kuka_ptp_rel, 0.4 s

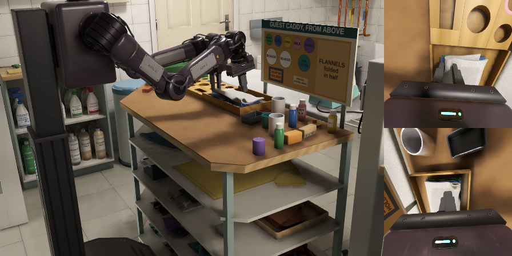R joints 43 -7 -15 69 10 -101 -84, 666 -98 103, 21 0 -98, -98 0 -21, 0. L joints 46 -8 -9 59 3 -104 -80, 656 107 69, 3 0 -100, 100 0 3, 20. Torso joints 752. Base. Camera -285 -1427 528, 44 83 -34, 88 -48 -4

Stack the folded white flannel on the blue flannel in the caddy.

L: PTP_REL {A1 2.69, A2 -0.28, A3 0.45, A4 -3.80, A5 -0.27, A6 3.09, A7 0.13}
L: GRIP(9.4)
